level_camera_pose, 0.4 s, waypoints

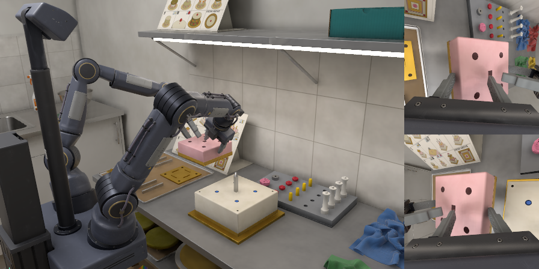R 28 500 1320, -22 80 56, 66 54 -52, 65. L -49 501 1405, 53 80 -27, 46 -54 -71, 65. Base. Camera 749, -1 33 94, 100 3 0
R507625580478580556566554448065 L488625601553580473546446429065 B500500500

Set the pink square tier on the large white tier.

R517621564477579557566555449064 L500621583554579472544445429064
